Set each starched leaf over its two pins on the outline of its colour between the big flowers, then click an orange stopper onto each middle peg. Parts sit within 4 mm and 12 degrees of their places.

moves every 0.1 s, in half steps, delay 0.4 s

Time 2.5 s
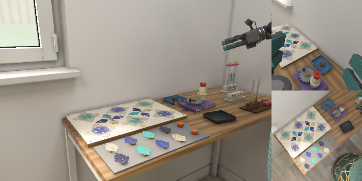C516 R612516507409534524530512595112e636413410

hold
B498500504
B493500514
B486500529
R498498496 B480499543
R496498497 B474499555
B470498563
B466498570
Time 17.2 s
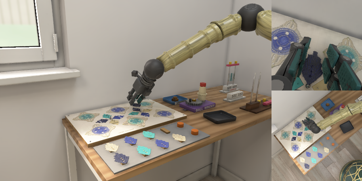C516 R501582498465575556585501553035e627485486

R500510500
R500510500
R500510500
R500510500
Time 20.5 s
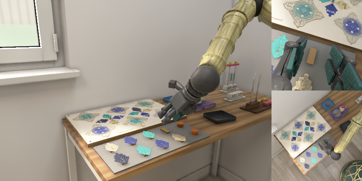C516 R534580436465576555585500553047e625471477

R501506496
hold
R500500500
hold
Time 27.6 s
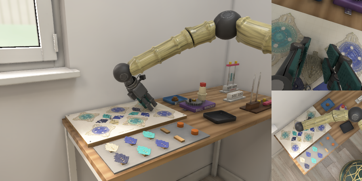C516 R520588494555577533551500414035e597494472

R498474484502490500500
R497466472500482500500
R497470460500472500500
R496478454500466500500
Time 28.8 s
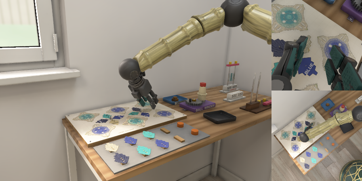C516 R518580478537576554582501442047e601480468

R496498450498466500500e510488499
R496500450498464500500e510490501
R494502450500464500500e508488497
R494502448500464500500e503488496
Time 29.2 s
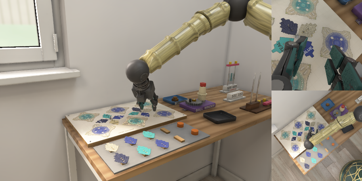C516 R516579467521576562594501467047e603475466

R494502448500464498500
R494502450500464500500
R494504450500464500500
R496506448500464500500
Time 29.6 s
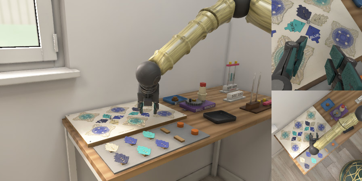C516 R515579457504576565600501493047e604472465

R496508448500464500500
R494508452500466500500
R495510458500470500500
R496512466500474500500
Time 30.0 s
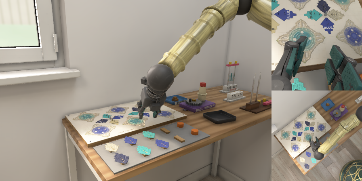C516 R513579446486575564598500521047e605470464

R497512474498482500500
R498510484498488500500
R499508492
R500504496500498500500
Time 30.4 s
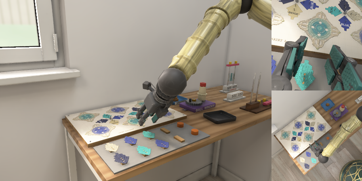C516 R512581436472575560591500542047e605469463

R500502498
hold
hold
hold
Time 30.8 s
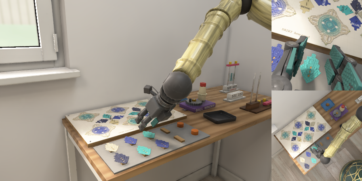C516 R512583431465575556585500553047e605470464

R500510500500502500500
R500522502500504498500
R500524502
R500516500
R500508498
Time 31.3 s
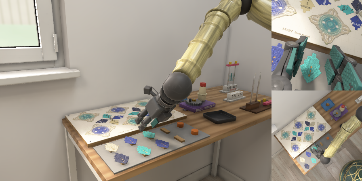C516 R512584431464575556584500554047e605470464

hold
hold
R500500500500500500484
hold
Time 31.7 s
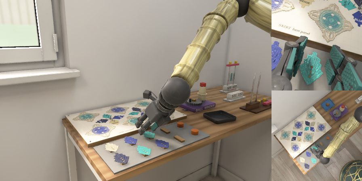C516 R512588432466576556585500552047e602472464

hold
hold
hold
hold
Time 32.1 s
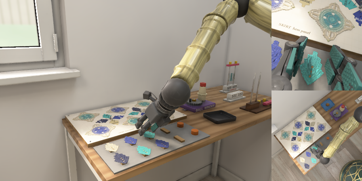C516 R512589432466576556585500552047e602473464

R497482506500492500500
R494466515500484500500
R493464525500476500500
R490472533500470500500
R487480538500466500500
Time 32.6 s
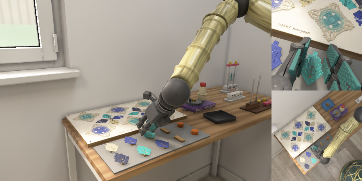C516 R512588432466576556585500553035e602473464

R487482540500464502500
R489486538500464502500
R489490538500462500500
R487492538500464500500
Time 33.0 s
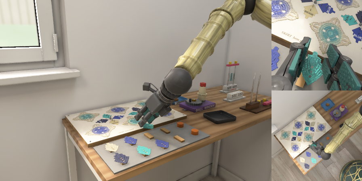C516 R509581438456576548573499568035e612470469

R487492538500464500500
R489494538500464500500
R489496538498464500500
R489498538498464500500
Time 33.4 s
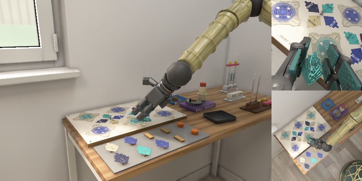C516 R507579445445575537555499584035e625471477

R489498538500464500500
R488498536500462500500
R488500536500464498500e505480489
R488498534500470500500e508502503
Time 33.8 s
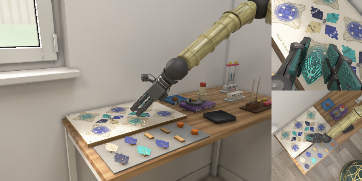C516 R504578455437575518527500596035e635472482

R490500530502474500500e520540528
R489502528502474500500e533578552
R490504530500470500500e542612565
R490506533498466502500e540622562
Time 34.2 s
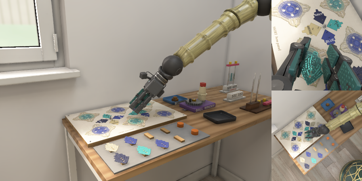C516 R502578463434576500501500600035e639469481

R491508537498462502500
R489508538500462502500
R490512533500468502500
R491512527500472502500
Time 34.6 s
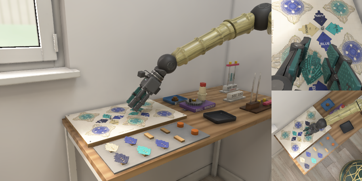C516 R500578468436576490483499599035e645484491

R494514519500478500500
R496516513500484500500
R497514506
R498508502
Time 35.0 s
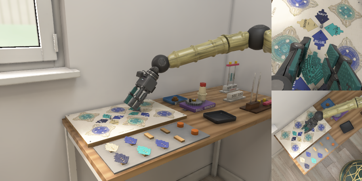C516 R497581478441575471456500590035e648506499

R498502500502500500500
hold
R500500498
hold
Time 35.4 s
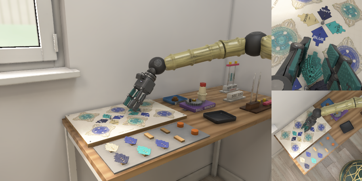C516 R497584480444575465447500585035e646514500

hold
R500502500
R502504500
R502506500
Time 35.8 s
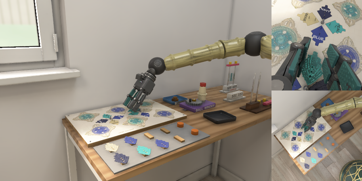C516 R497584480444575466447499585035e646514500

R500508498
R500510498
R500510498
R500510500
R500508500
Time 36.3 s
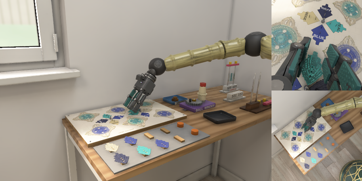C516 R497585481444575466447499585035e646514500

R500506498
hold
R500500498
hold
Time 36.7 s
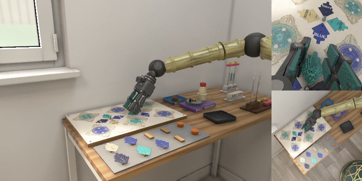C516 R497587480444575466447499585035e646515500

R500500498500500500512
hold
hold
hold
R500496498500502500500
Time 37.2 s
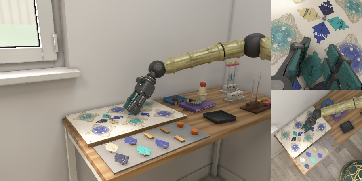C516 R497588480444575466447499585035e646516500

R503484490500508500500
R507470479500514500500
R514464464502522498500
R517472456502530498500
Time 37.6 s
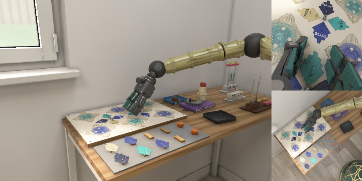C516 R497588480444575466447500585047e646516500

R518480447502534498500
R520486447501536496500
R518490451501534496500e471374445
R516492454500532496500e462374434
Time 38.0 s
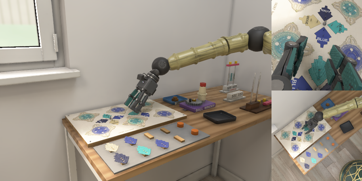C516 R499583475440576474459500591047e648508499

R517494458500530496500e462392434
R517496460500528496500e470426451
R517498462500528496500e480462472
R517498458500532496500e481472476
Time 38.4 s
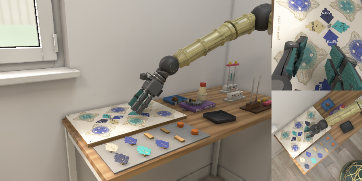C516 R503580464437577490483499599047e645485491

R518498451500536498500e477480479
R519496445500536498500e476490485
R520498447500536496500
R520500449500536496500
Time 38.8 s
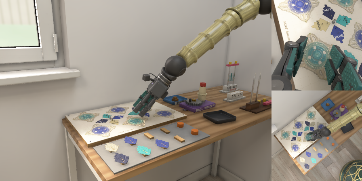C516 R507579455438578503505500600047e639468481

R520500449500536498500
R520502447498536498500
R520504447498536498500
R520506447500536496500
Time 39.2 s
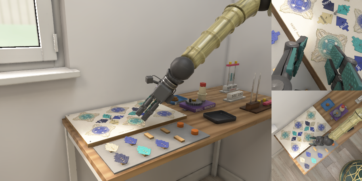C516 R511579444443580519531500595047e634465477

R520506447500536496500
R520508447498536498500
R520508449498534498500
R521510455498532498500
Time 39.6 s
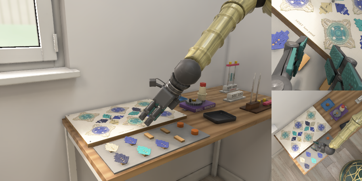C516 R515579433451581533556500583047e625462471

R517510460498528498500
R512512468500520498500
R507512479500514498500
R502510488
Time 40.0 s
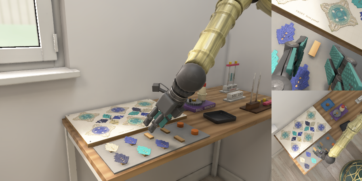C516 R520581422462582543576500566047e613459461

R501506494498504500500
hold
R500500500500500500500
hold
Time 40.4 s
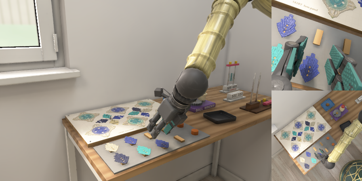C516 R522583416469583548584500554047e605459455

hold
R500510500
R498520500500502498500
R498522500
R498516498
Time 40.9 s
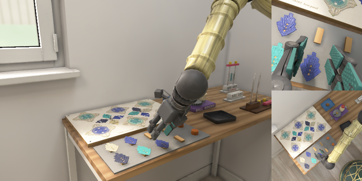C516 R522584415470583547585500553047e604460455

R500510498
hold
R500502500
R500500500500500500484
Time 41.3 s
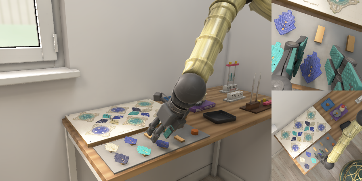C516 R522587415471583548585500553047e601462454

hold
hold
hold
hold
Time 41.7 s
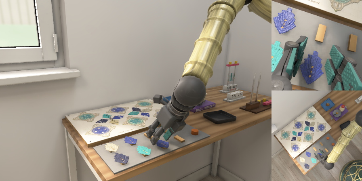C516 R522589415471583548585500553047e600462454

hold
R500486504500492500500
R499474510500482500500
R498472518500474500500
R497478523500466500500
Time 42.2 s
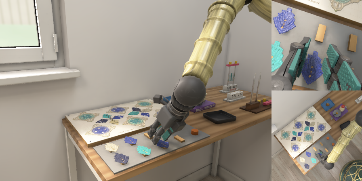C516 R522589415471583548585500553035e600462454

R495484523500462500500
R495486525500462500500
R497488525500462500500
R497490525500462500500
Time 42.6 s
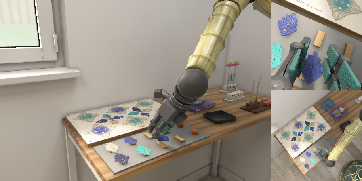C516 R521584417465583544578499562035e607460458

R497492525498462500500
R495492525498462500500
R497494525500462500500
R497494523500462500500
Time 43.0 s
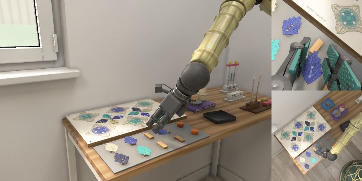C516 R520581424454583531554499584035e619460466

R497494523500462500500
R495494525500462500500
R495494525500462500500
R497496523500462500500
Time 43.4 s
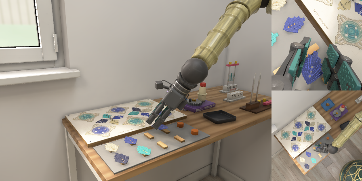C516 R520580429447583516528499596035e630462473

R499496522500464500500
R497496523500464500500e532530530
R495496523500464500500e544578561
R499500524500462500500e549598571
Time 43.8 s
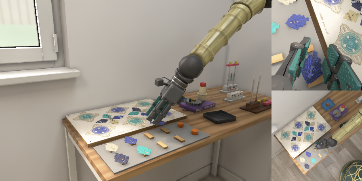C516 R519579434444583500499499600035e639462476

R499498526500460500500
R497496523500460500500
R497498521500460500500
R497500523500460500500
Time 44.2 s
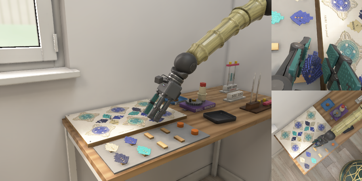C516 R518578439446583485473499596035e646469483

R497500525498460502500
R497500525500462502500
R497500523500462500500
R497498523500460500500
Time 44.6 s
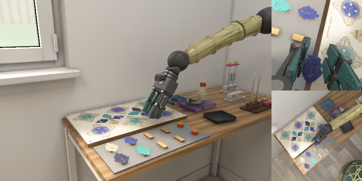C516 R518578445453583470446500584035e653488494

R497500525500460500500
R497500525500462500500
R497502525500462500500
R497502525502462500500
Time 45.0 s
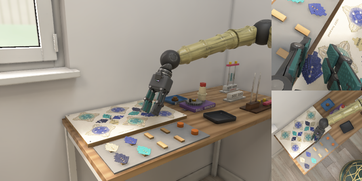C516 R517578450463583458424500565035e653501498

R497502525502462500500
R497502523500462500500
R497502525500462500500
R497504525502462500500
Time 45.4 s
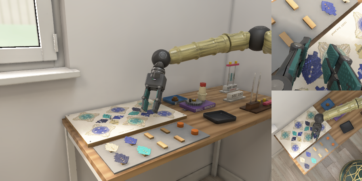C516 R517578456475583449410499543035e648508499

R499504524502462500500
R499504524500462498500
R497504527500462498500
R497506525502462500500
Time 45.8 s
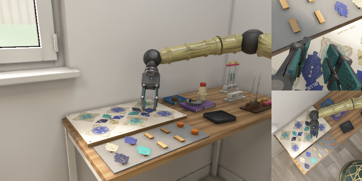C516 R516578462492583444401499512035e640511498

R497508525502462500500
R497508525502460500500
R499510522502464500500e455494481
R498512520500470500500e462492483
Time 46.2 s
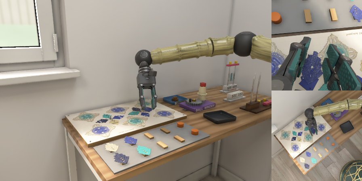C516 R516579468509583444401499484035e631514496

R498510516500476500500e472496485
R499512510502484500500e477502491
R499510504502490500500
R500508502
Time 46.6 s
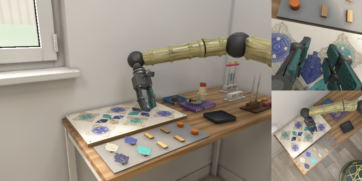C516 R516581473523583449410499457035e622515492

hold
R500500500500500500500
hold
hold
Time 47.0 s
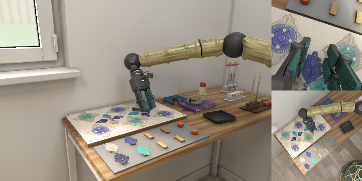C516 R516584475529583452415499447035e617515490

R500504498
R502508498
R502510498
R500508500
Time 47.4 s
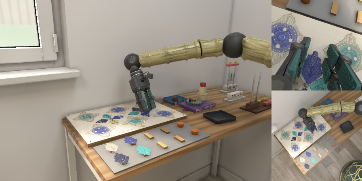C516 R516584475529583452415499447035e617515490

R500508500
R500508500
R500510498
R500510498
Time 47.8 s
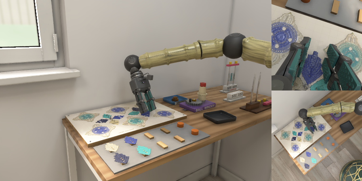C516 R516586475529583452415499447035e617516490

hold
hold
hold
hold
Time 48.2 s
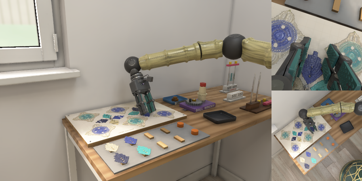C516 R516588475529583452415499447035e616517490

R500500500500500498512
hold
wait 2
R500500498
Re507520505
